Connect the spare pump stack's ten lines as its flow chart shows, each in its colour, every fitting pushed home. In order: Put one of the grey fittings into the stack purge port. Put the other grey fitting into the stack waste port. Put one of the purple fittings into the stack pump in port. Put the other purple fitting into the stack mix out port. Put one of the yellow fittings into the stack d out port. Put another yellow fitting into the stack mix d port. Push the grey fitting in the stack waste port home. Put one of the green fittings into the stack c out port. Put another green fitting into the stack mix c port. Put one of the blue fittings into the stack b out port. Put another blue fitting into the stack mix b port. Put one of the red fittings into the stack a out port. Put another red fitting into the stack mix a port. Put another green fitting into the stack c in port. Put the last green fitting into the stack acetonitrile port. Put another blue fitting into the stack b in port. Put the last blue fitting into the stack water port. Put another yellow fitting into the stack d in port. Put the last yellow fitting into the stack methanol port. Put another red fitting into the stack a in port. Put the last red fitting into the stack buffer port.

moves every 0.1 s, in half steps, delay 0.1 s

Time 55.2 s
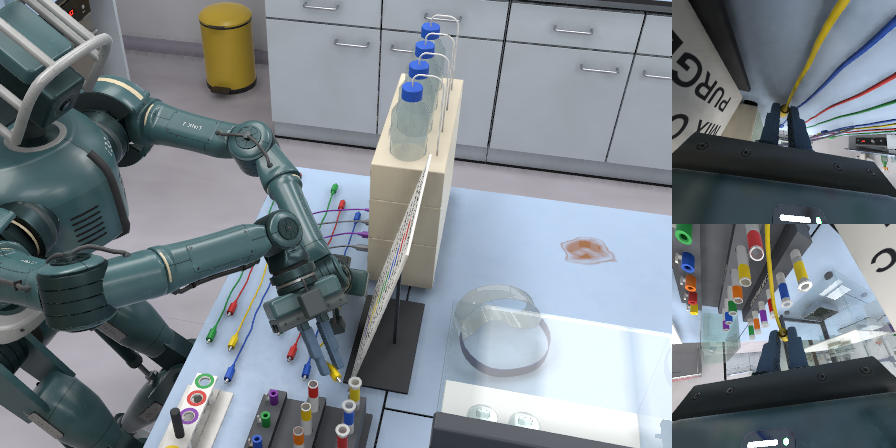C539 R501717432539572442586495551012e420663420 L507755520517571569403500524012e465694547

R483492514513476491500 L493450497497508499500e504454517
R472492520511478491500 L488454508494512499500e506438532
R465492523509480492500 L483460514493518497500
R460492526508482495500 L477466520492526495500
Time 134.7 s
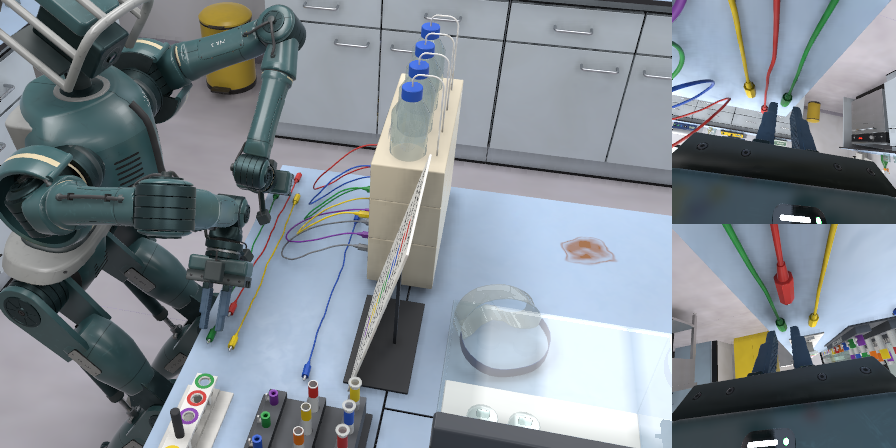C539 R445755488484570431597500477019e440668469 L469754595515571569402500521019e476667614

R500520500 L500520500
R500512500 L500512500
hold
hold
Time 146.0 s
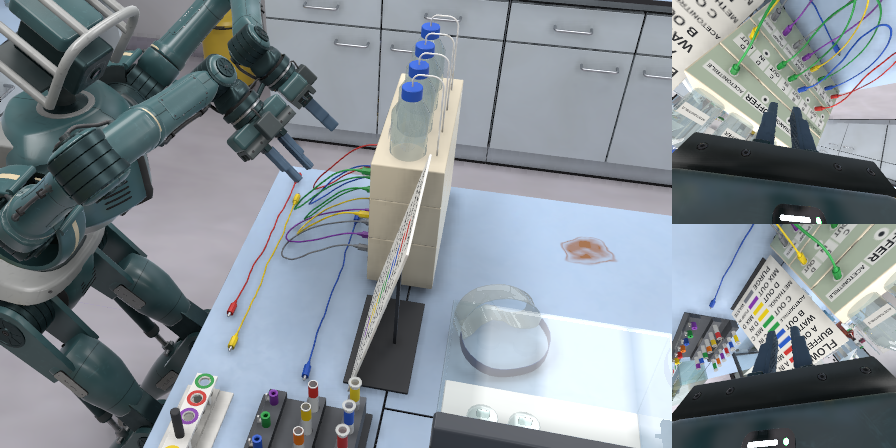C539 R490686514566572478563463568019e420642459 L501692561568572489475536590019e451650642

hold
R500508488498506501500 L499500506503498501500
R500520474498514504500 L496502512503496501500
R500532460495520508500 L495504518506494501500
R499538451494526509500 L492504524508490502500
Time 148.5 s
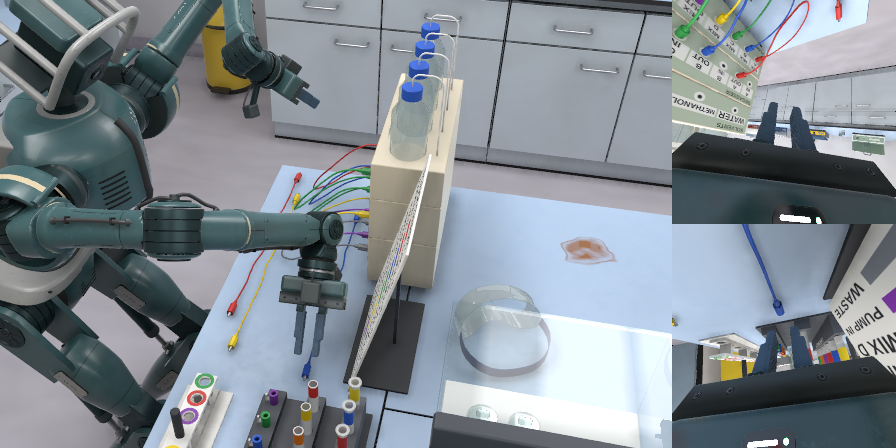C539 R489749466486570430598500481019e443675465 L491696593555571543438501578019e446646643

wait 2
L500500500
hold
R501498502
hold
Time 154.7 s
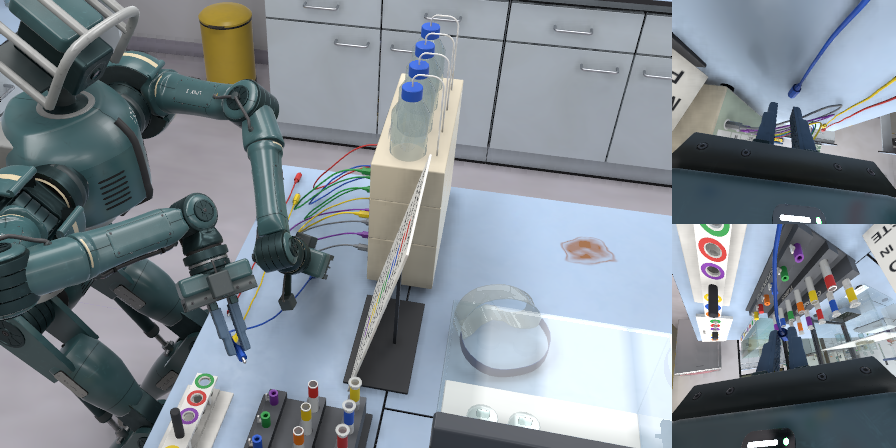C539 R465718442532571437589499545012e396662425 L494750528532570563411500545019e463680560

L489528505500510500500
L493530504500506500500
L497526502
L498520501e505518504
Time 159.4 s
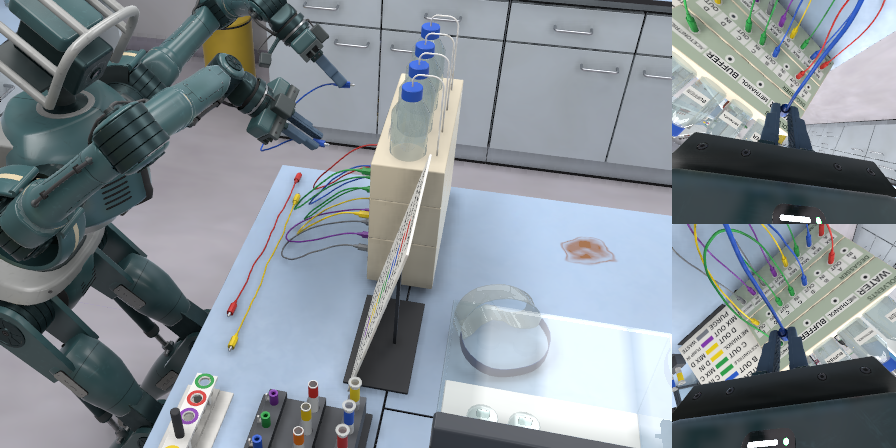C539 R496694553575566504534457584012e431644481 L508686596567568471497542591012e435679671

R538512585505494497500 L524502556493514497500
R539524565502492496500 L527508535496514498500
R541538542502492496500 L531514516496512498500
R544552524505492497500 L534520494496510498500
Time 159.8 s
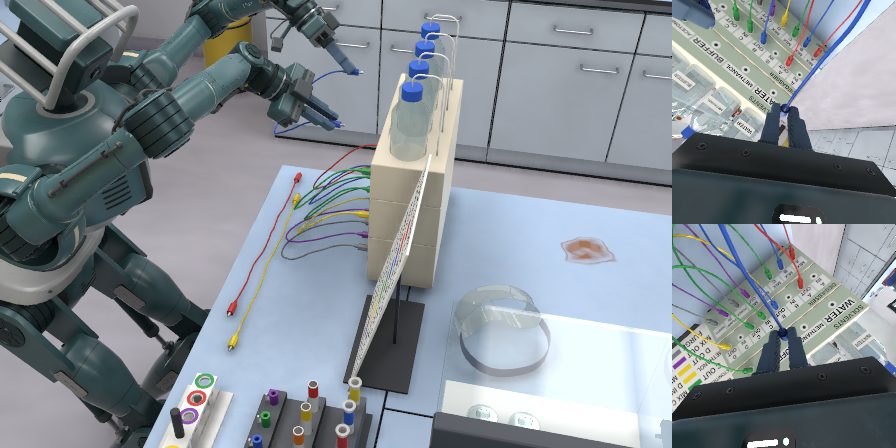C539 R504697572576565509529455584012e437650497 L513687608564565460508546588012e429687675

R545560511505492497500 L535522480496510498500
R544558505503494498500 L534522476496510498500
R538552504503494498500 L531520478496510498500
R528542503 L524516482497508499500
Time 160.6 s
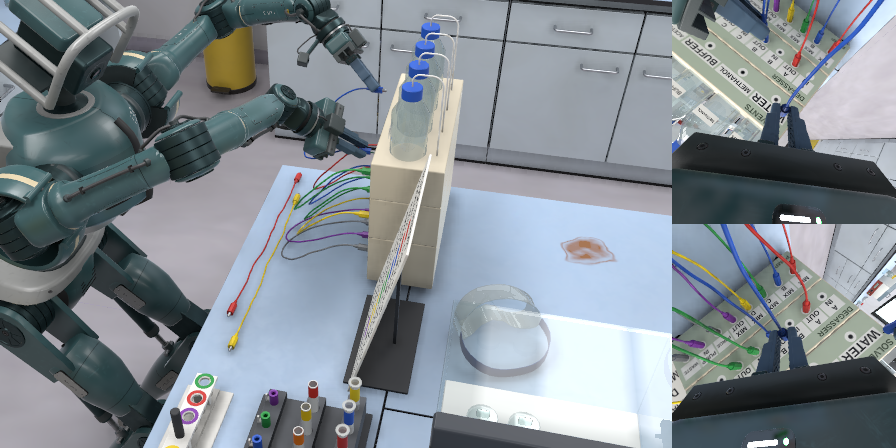C539 R518716576577561518520450585012e444664501 L525694602560562449520550584012e434685673

hold
hold
hold
R508510509 L505508485
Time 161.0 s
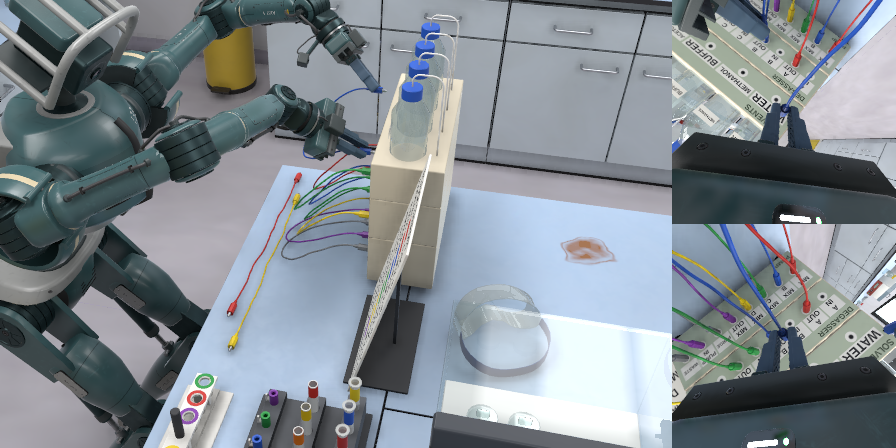C539 R518716576577561518520450585012e444664501 L525694602561561449520550584012e434686673

R519522519 L509518473
R526528522 L510524467e513488491
R525522520502502499500 L511522469
R519514511 L513512480
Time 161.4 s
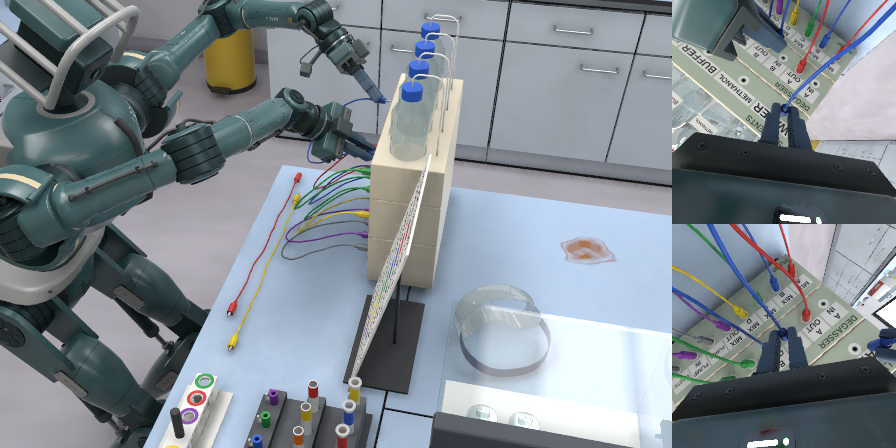C539 R523721580577561518520450584012e445668505 L527698597561561449520550584012e436684671

R516506502 L515506490
R517502496 L516502495
R520500494 L518500495
R520498494 L519498497
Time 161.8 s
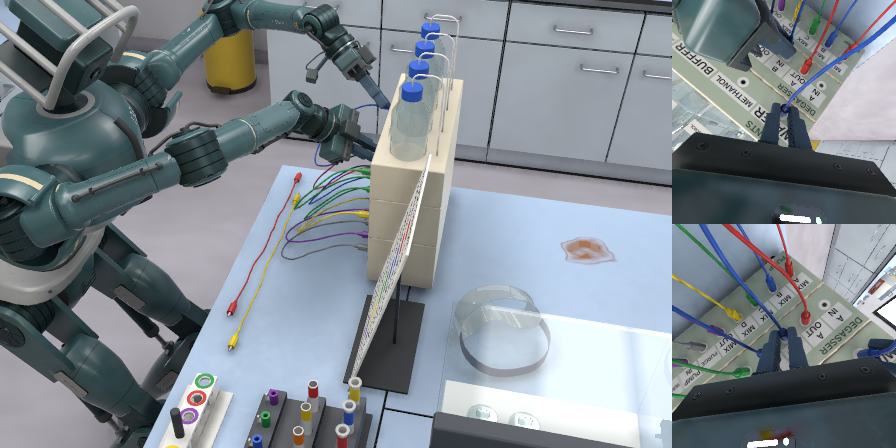C539 R527722580577561518521450584012e446672508 L530700594560562449520550584012e439683669

R522498493 L525498494
R520498494 L520498494
L518498495
hold
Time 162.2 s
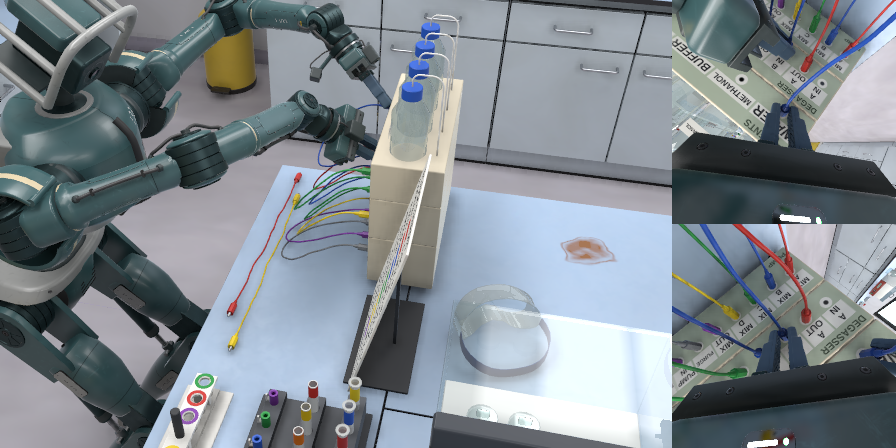C539 R528722580577562518521450584012e446674508 L531700594559563449519550584012e441682668

hold
R517498494 L520498494
R526496493 L527498494
R531496492 L532498494
R536496489501500497500 L536498493
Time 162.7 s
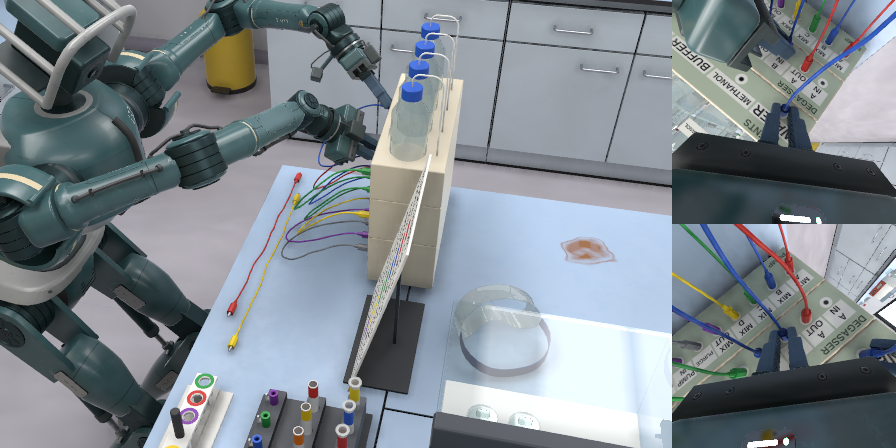C539 R528722580576562518521450584012e446674509 L532700594559563449520550584012e442681667

L536498493
R536496489
hold
hold
R522498493 L521496496
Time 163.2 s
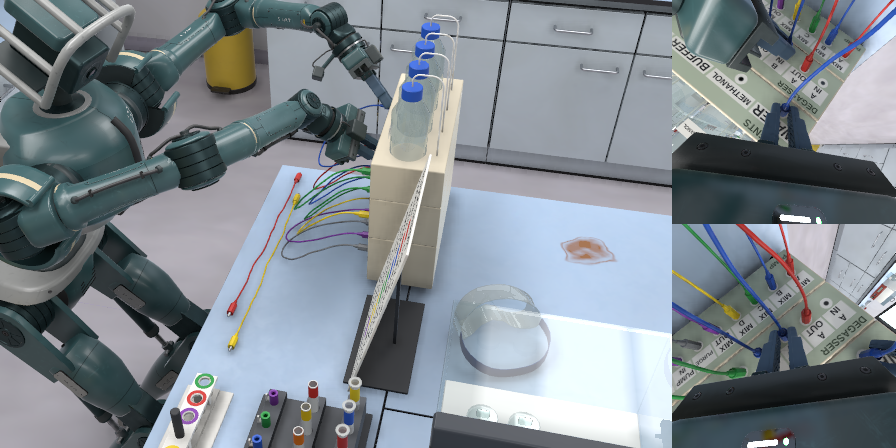C539 R528722580575564519521451585012e446675509 L532700594558564449520550585012e443681667

R508498497502504492510 L509498499497496492510
R503498498501502494507 L506498498498496494507
R502498499 L503498498498498494500
hold
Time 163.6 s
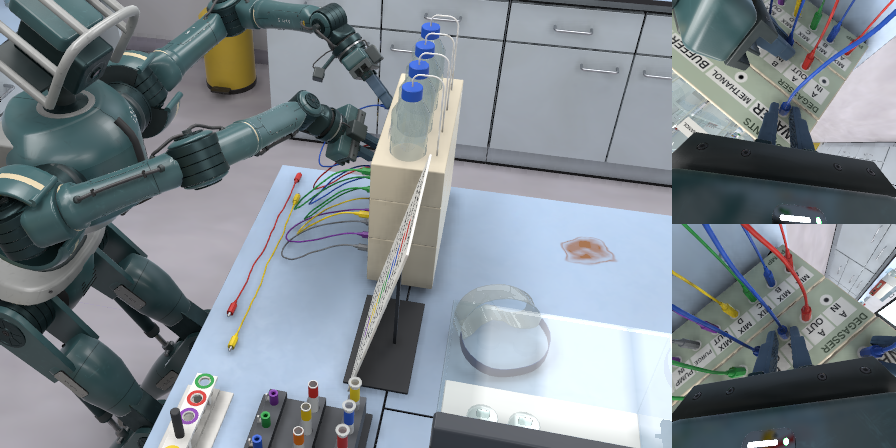C539 R529722579576562518521450584019e446673508 L533699594559563449520550584019e443681667

R496498500 L497498502
R487492499 L491490508
R478482495 L483482514
R466468491500504500500 L472472523501498502500
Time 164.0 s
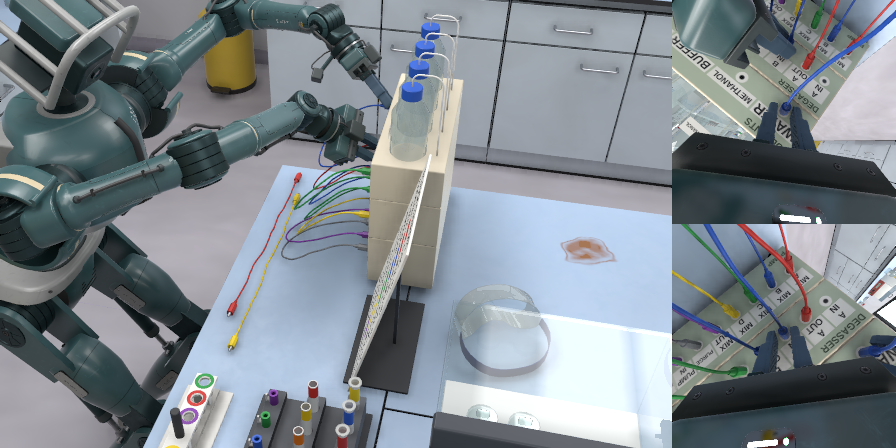C539 R528721579577562518520450584019e446672507 L532699594560561449520550584019e441682668

R455456489498506501500 L461466532503494501500
R447444489498512504500 L449460540506488501500
R445432488495520508500 L444458543509482503500
R444426486495526510500 L446466537514478503500
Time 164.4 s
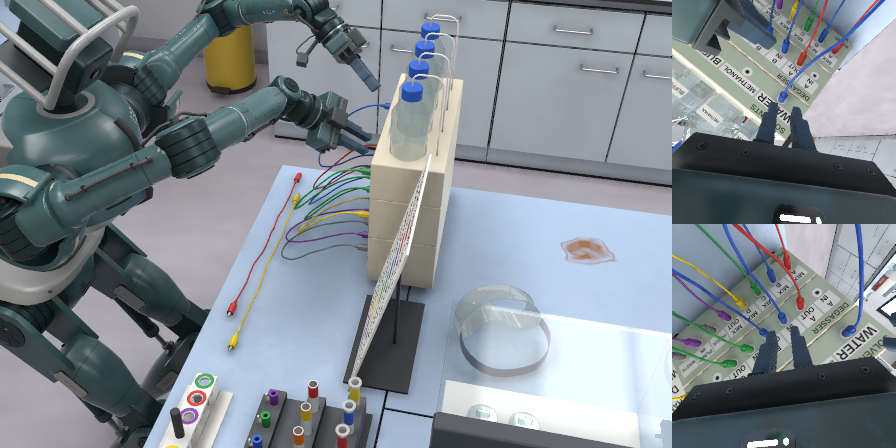C539 R518712577577562514525451583019e443663504 L523691601562563454516548586019e435684672

R442424480495530510500 L449478528514476503500
R439434468493534512500 L459488514514476503500
R436452456493534512500e467454507 L469498501514478503500
R436474437492532510500 L476506489514480503500e511474491
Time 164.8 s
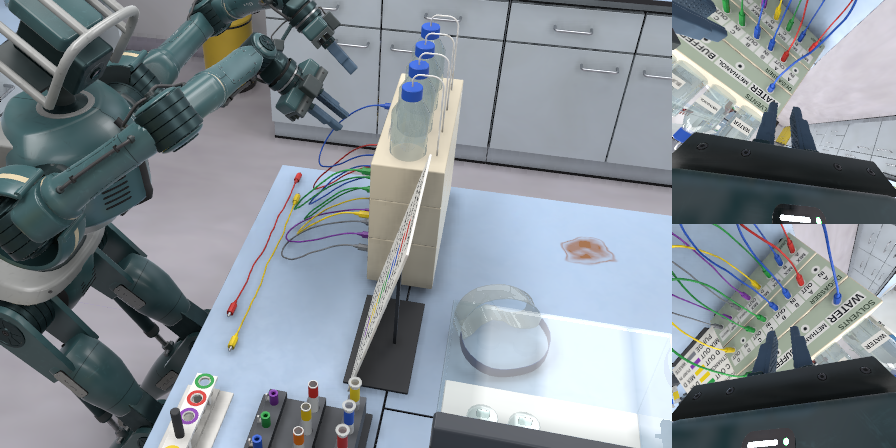C539 R505696572573568494547457577019e437652506 L512686607567568472499539592019e431684674

R433492422492530510500 L480510487512480504500
R432502413495532510500 L480510484511480502500
R430506409495532510500 L480512484511482502500
R429508408493530512500 L479512485511482502500
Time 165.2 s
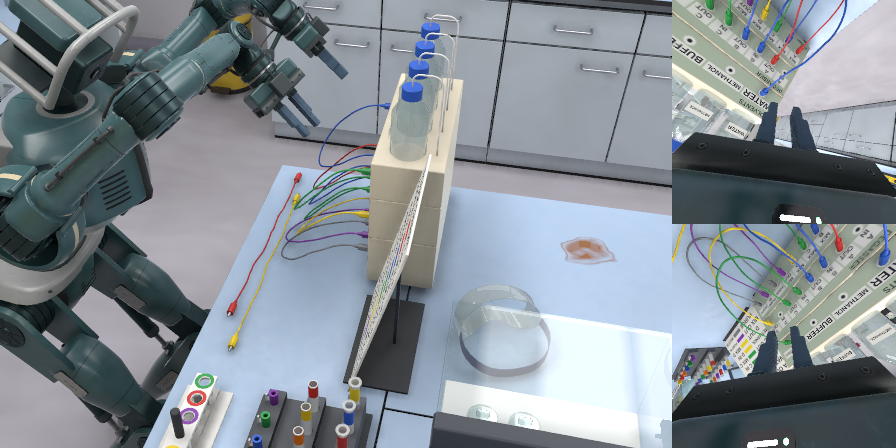C539 R491693557564573475566464566019e431644500 L507688605569571489484530594019e435678671

R432510408493530512500 L479510485511482502500
R439518409495532510500 L481510486512480504500
R447526406495532510500 L480512484512480504500
R456536405493530512500e490498452 L480512484511482502500
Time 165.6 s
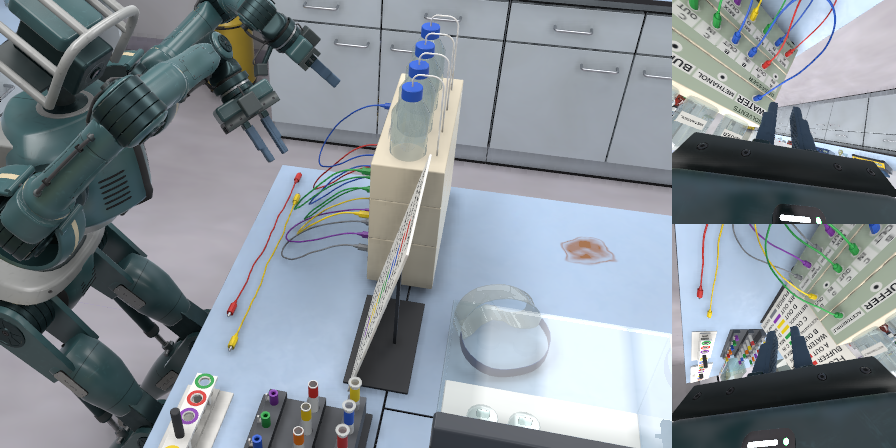C539 R475695537551575458582473550019e428639489 L503690602568573506470521593019e440672666

R463544405493530512500e493504452 L479510485511482502500
R467550405495530510500e496506453 L479510485511480502500e522460464
R472556404495530510500e487496461 L479510485511480502500
R473556406495530510500e487498465 L479510485511482502500
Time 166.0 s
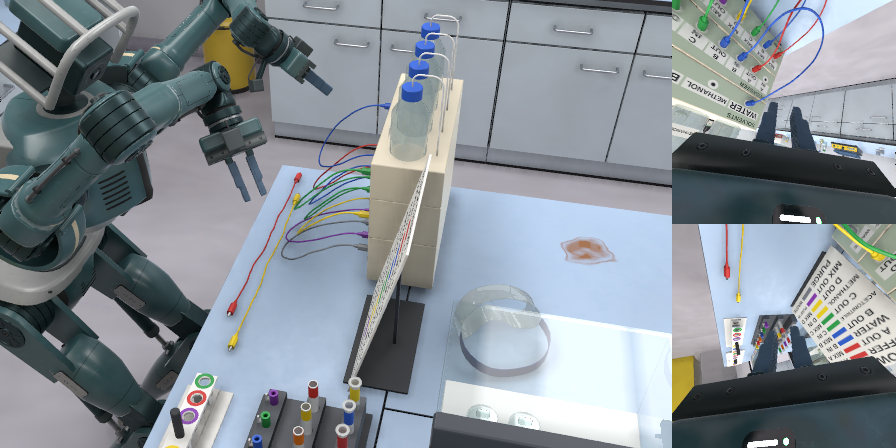C539 R467704516534576445593481531019e426640478 L498693598565573522456512589019e445664659

R472552409495530510500 L479510485510482505500e517460456
R472556411495528510500 L479510485510482505500e510452453
R474558419494528509500 L481508486508484502500e503456457
R479562435494526509500 L485506491508488502500e501464464
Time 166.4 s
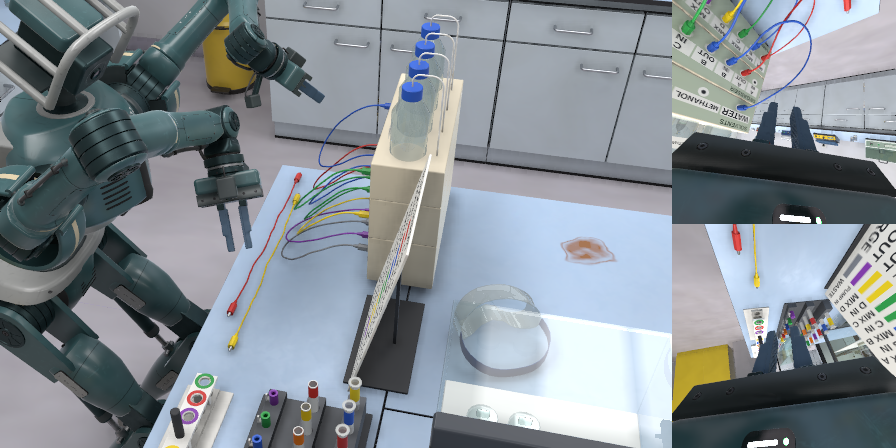C539 R460716495515576437599490510019e425641468 L493695595559572537444504582019e449655649

R484568453495524508500 L490504495506492501500e500476474
R488576474495524508500e540550496 L495502496503496501500e500486486
R494580490495522508500e549560506
R495578496497520507500
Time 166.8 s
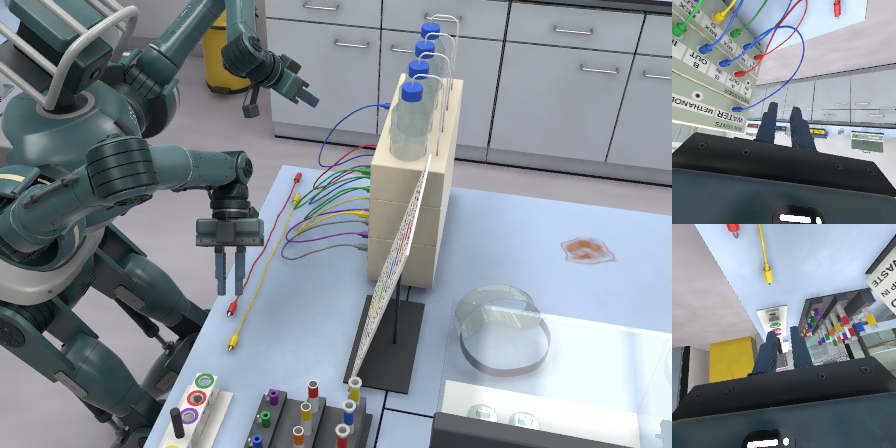C539 R456731484497574432600496491019e430650465 L491696593556570544438500578019e449650644

R496572500496516505500
R497556502498512504500
R498540501499510503500
R500520500
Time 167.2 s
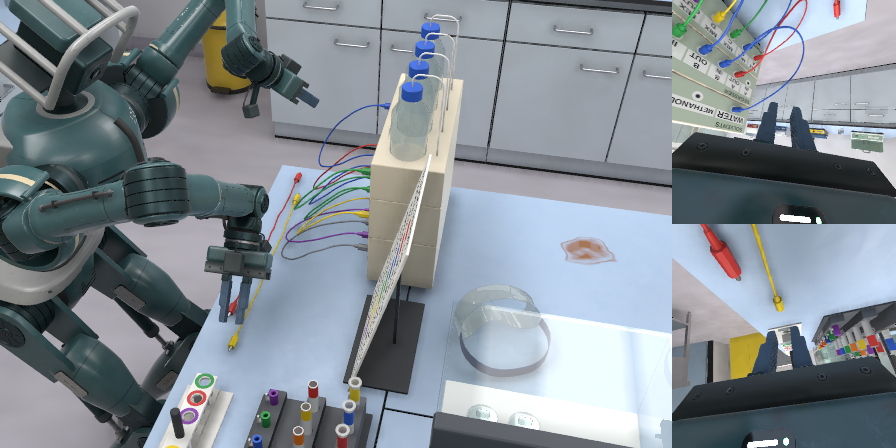C539 R455747484485571431598500478019e439661468 L491696594555571544438500578019e449650644

hold
R500500500500500500500
hold
R500502500
R499514498
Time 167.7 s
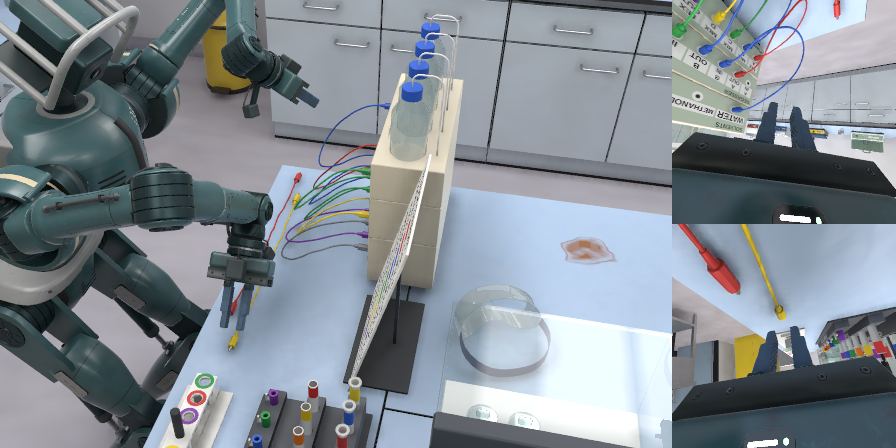C539 R455750484483571432597500476019e440663468 L491696594555571544438500579019e449650644

R499526498
R501532497500498500500
R502530499
R500524500
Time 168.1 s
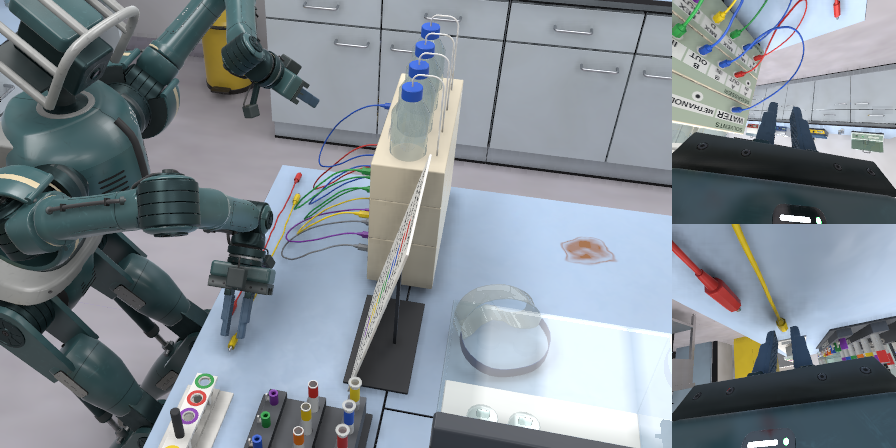C539 R455755483483571431597500477019e442666469 L491696594555571544438500579019e449650644

R500518500
R500510500
hold
hold
R500504500500500500497
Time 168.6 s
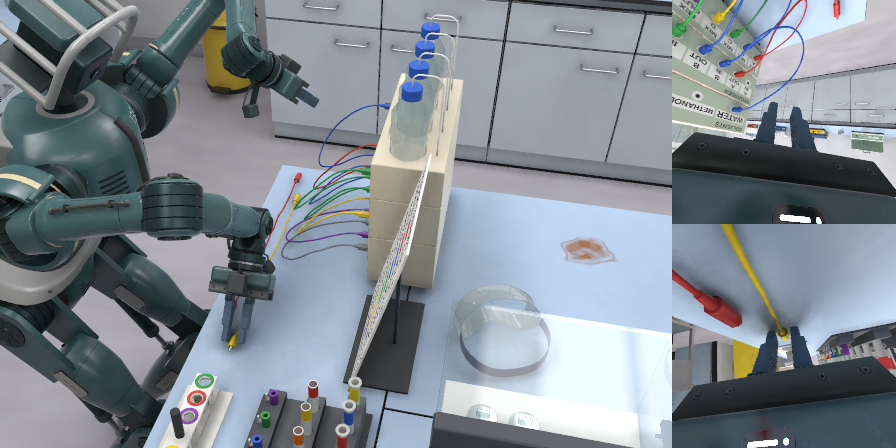C539 R455758483483570431597500477019e443669470 L491696594555571544438500579019e449650644

hold
R502504499502500499483
hold
hold
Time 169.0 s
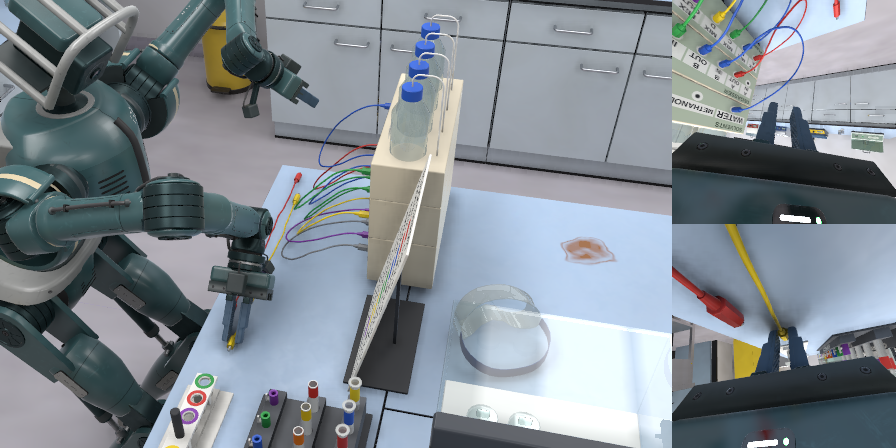C539 R455758484483570431597501477013e443669470 L491696594555571544438500579019e449650644

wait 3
R503496498
R505484497502498499500
R506468494502494499500
R508456490500492500500 L499500498
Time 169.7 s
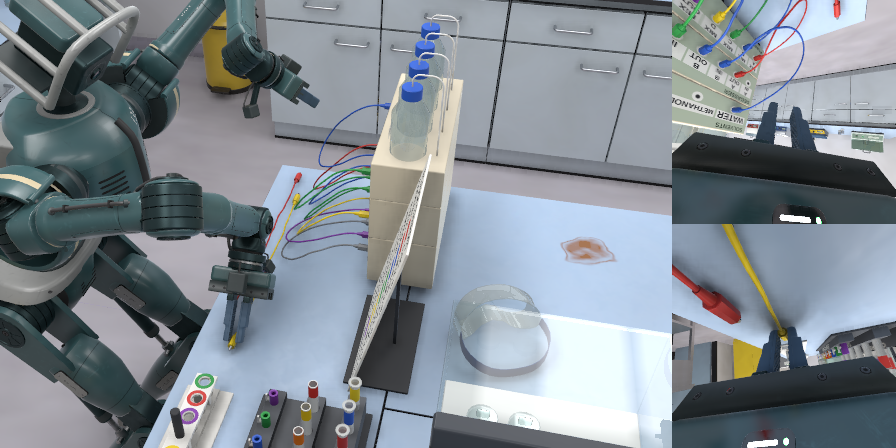C539 R455757483484571431597500477012e442668469 L491696593555571544438500579019e449650644

R509446480500490500500 L495502482e499482479
R512440471500488500500 L490504462e499464458
R515436460499482498500 L483502437e508462435
R516432451499480498500 L479504419e515464416
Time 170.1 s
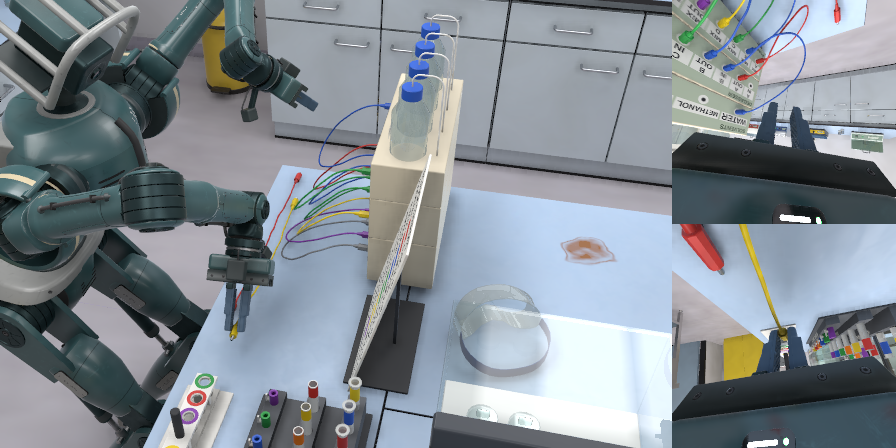C539 R458745479489571431599500485012e437660464 L490696589555571544438500578019e449646639

R518432446498478501500 L474508405e505456397
R516434444498476501500 L473508399e498460390
R515442438500474500500e434468452 L473506396e504478391
R514452434500474500500 L475506397e507492396
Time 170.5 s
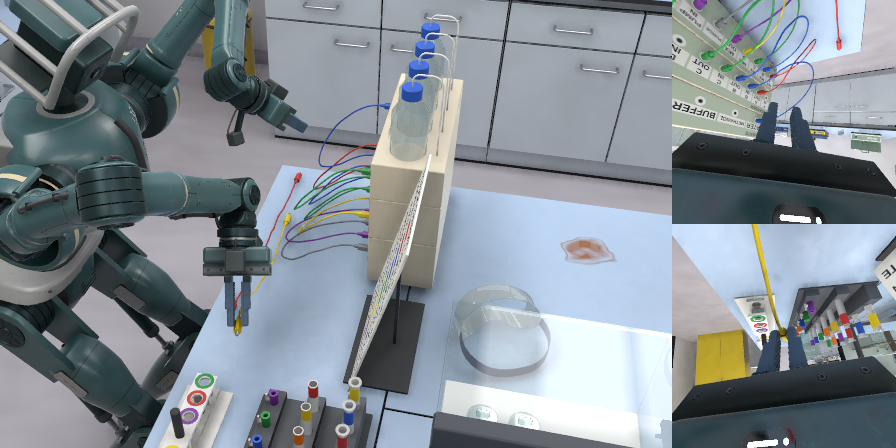C539 R461730468502571430600500502012e424651454 L484698569555570544438499578019e450637617

R515462426500470500500e431504430 L473508399e497496395
R511472421499468498500e426530414 L472508397e476490392
R510478422497468499500e423548414 L473510399498498501500e471496395
R511480429497470499500e427556423 L476512406498496501500
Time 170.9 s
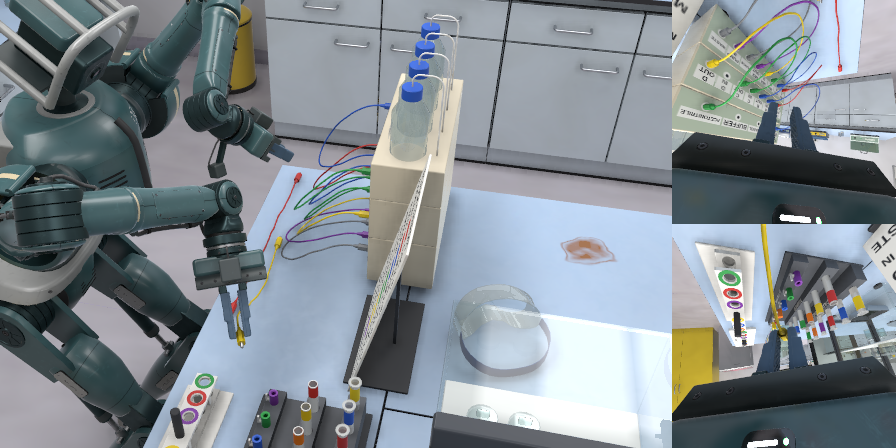C539 R464722452518571432597499525012e408651439 L478700546555571545438499578019e449635593

R511486447498476501500e442554440 L480522428500492500500
R509490466500482500500e461544461 L483532447499484498500
R506494487499488498500e484528482 L489544472499474498500
R506498501e497514492 L494550490500468500500
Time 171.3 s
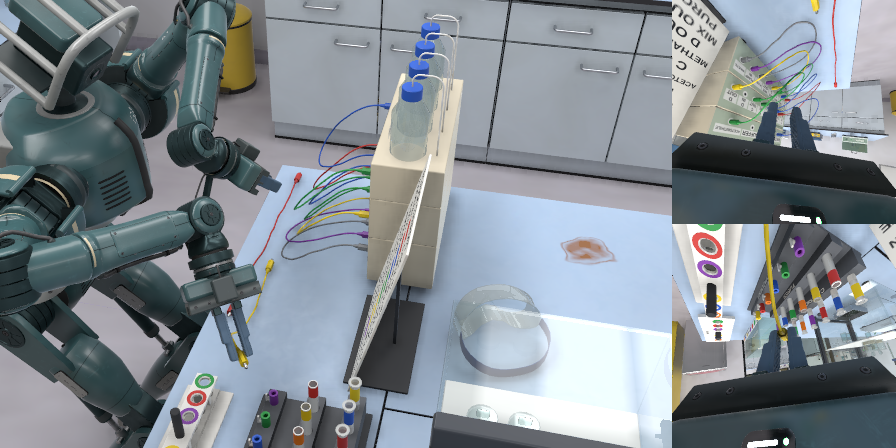C539 R466718439530571437591499542012e395662425 L473704530551571548432500573019e446639574

L496556500498466501500
R501500502 L495560503498464501500e524544470
L493560504500462500500e528550473
L493560504500464500500e522548474
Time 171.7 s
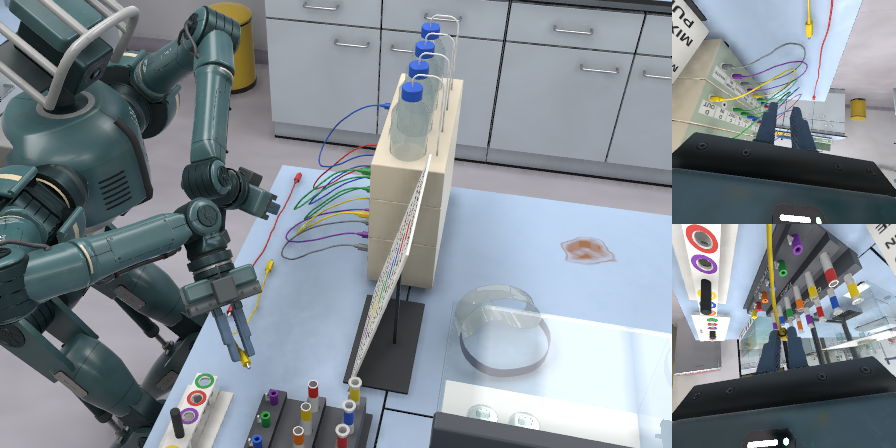C539 R467718439532571437590499544012e395664424 L471716529537571560415500553019e449648565

L494562506500466500500
L496560505500468500500
L497564507500472500500
L498568508500480500500e531554497
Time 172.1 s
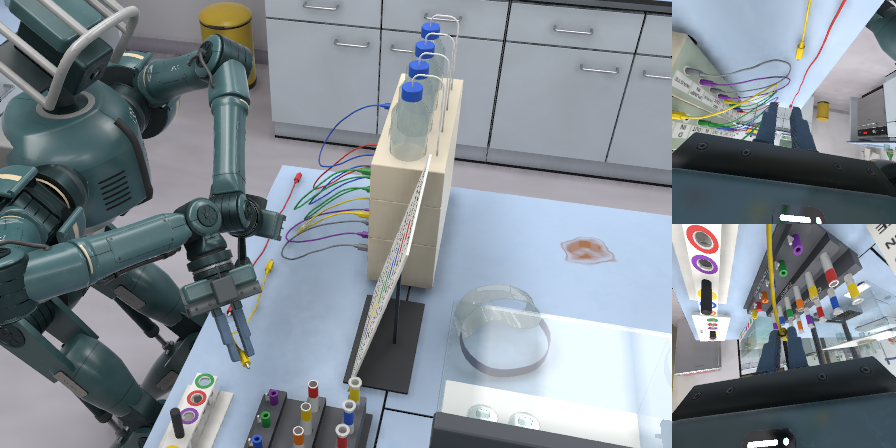C539 R467718440532571437590499544012e395664424 L470730529519571568404499528019e453658560

L499568513500488500500e531550504
L501562513e521538503
L502548511e518534505
L500536507e519532511
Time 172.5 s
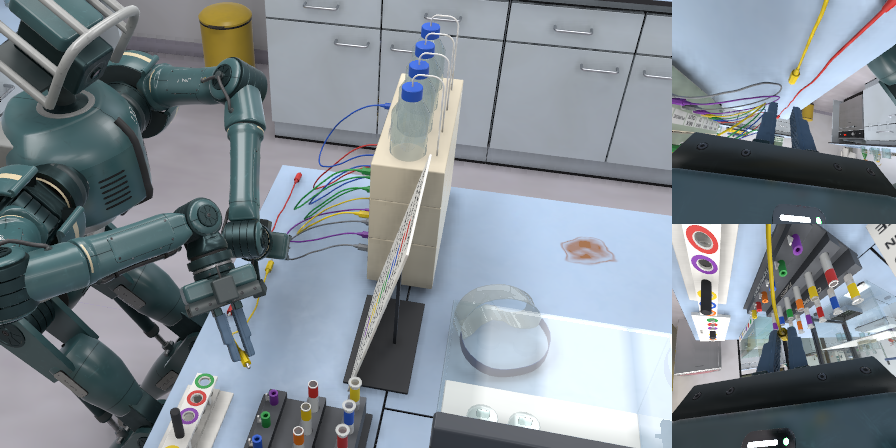C539 R467718440532571437590499544012e395664424 L470744532512570570402499518019e459669559

L500518504e513518509
hold
hold
hold
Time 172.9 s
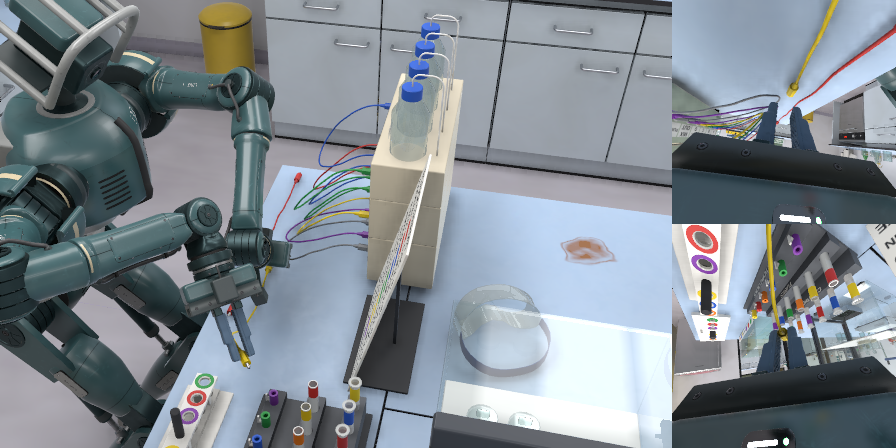C539 R467718440532571437590499544012e395664424 L470749533512571570402499518019e462673561

L495514503499502498500
L491528504499504498500
L492532503
L494530502e507526500
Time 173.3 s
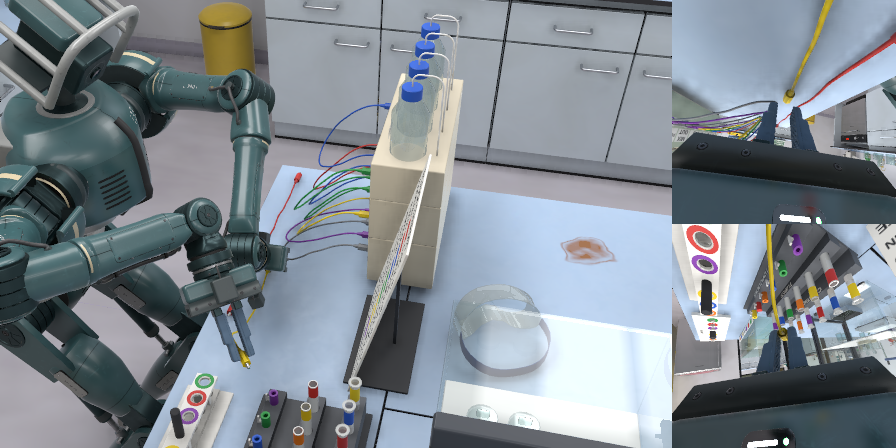C539 R467718440532571437590499544012e395664424 L469753534514571569402500519019e462674560

L498526501e510528505
L500520500e509526503
L500510500
R500500500
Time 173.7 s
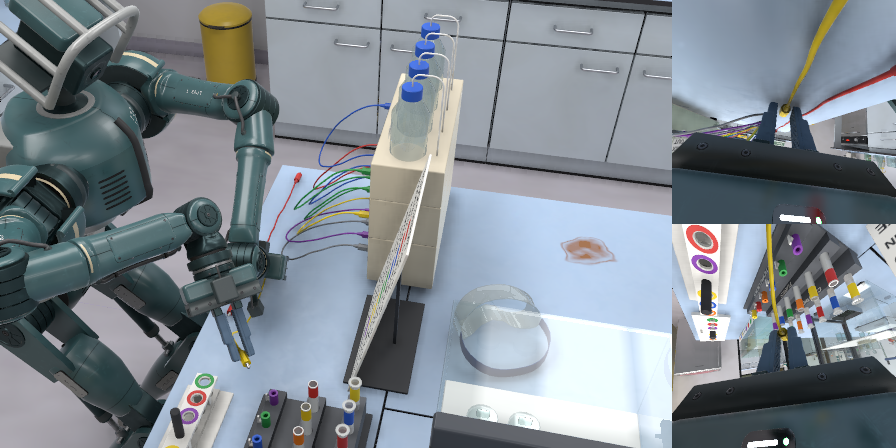C539 R467718440532571437590499544012e395664424 L468757534514571569402500519019e463680560

L500506500498502501497
hold
L500506500499500498482
hold
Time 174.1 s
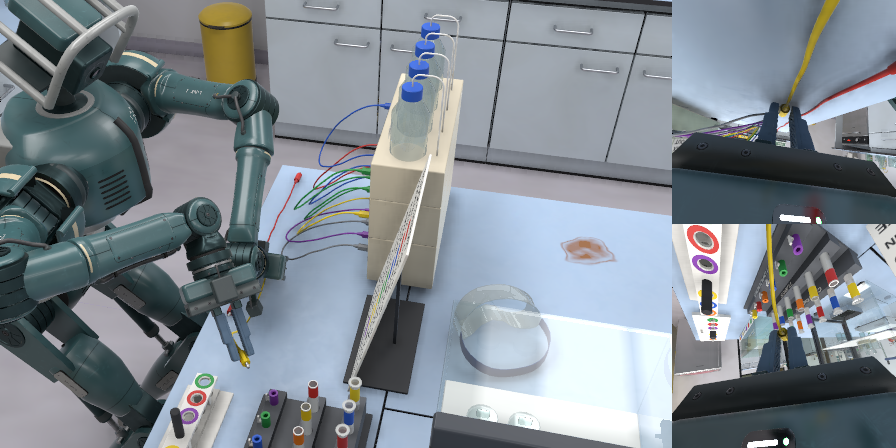C539 R467718440532571437590499544012e395664424 L468757534514571569402500520014e464680561

hold
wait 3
R501500502502494499500 L502498492
R499498503505488497500 L500488486
R498494504510482494500 L498470482
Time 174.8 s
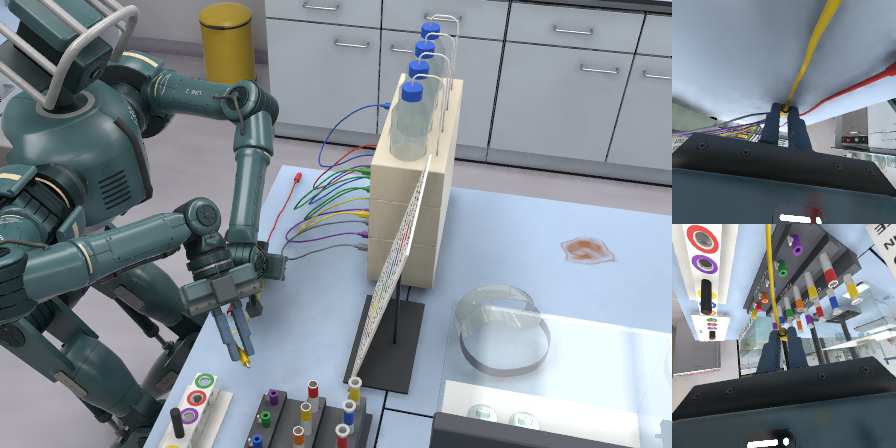C539 R467718440533571438589499546012e395664424 L468757533514571569402501520012e463680560

R495490508511476491500 L495454482
R493486512512474490500 L499440487497504499500
R493480514512474490500 L503426493496510498500
R495472518512478492500 L506416498495518496500
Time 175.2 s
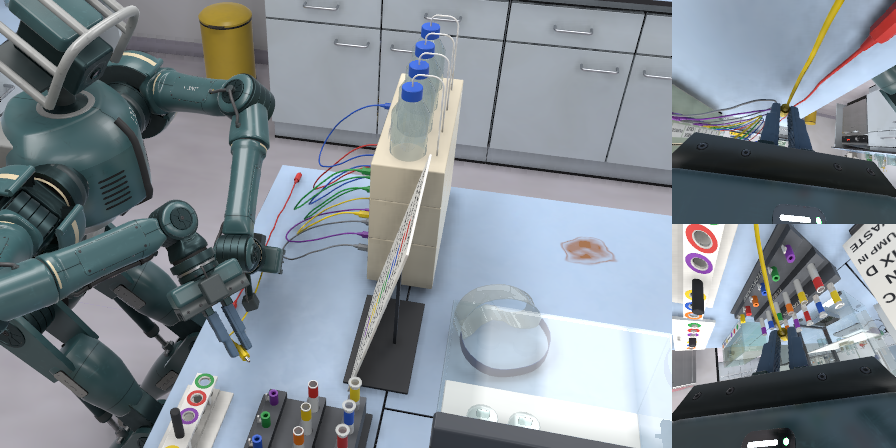C539 R466716441547573451580489560012e384670419 L468748529516572568402501521012e462675560

R499468520510480494500 L510408501494526494500
R502462522507482493500 L514404503492530495500e479416537
R502460522507484493500 L515398505490532495500e469406544
R503458524508486495500 L514398503488534493500e460408549
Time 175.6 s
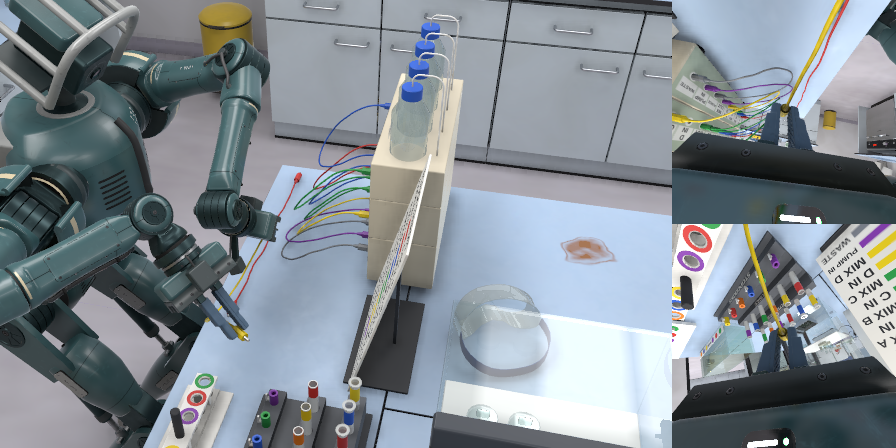C539 R466709446559573465568480570012e376674417 L470728530530574560408506539012e459659567

R505456523508486495500 L514398503490536492500e457416556
R506458525507486496500 L512400504490536492500e466432562
R507460529507486496500 L514404507488534493500e478448569
R510468541507486496500 L518418517491532494500
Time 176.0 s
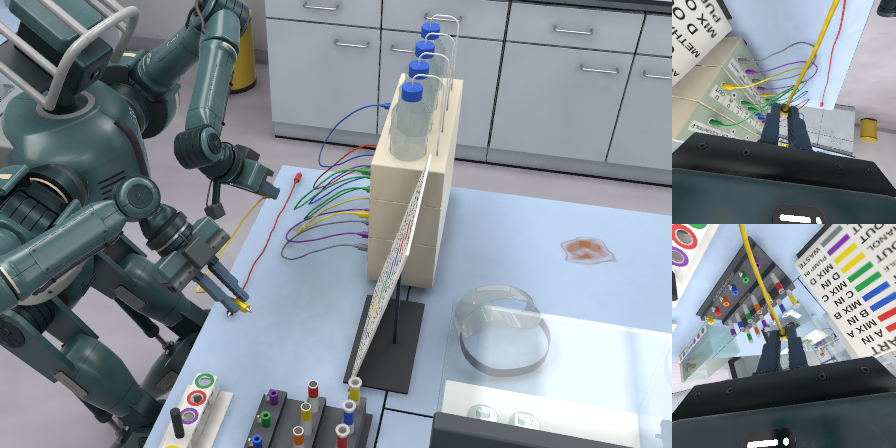C539 R467699451565572476559472576012e374673418 L473705530549576542423516561012e451641579

R516474554506488494500 L523434528491530494500
R523484573506490494500 L528456544491528494500
R527492590505490497500e548444526 L534476557492526495500
R529498600503490498500e559436536 L538488566492526495500
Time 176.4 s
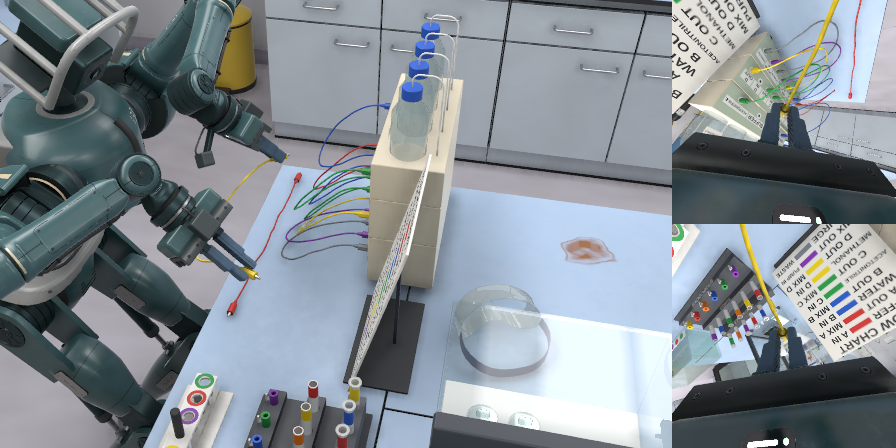C539 R470693463570570485551467579012e379667420 L478691536560576524440524576012e449635598

R531500604505492497500e569440544 L537496569492524495500
R532502605505492497500e573448551 L537498569492522495500e510536615
R535500606505492497500e574452557 L538498571494524494500e505550615
R533500607505492497500e573458562 L538496571494524494500
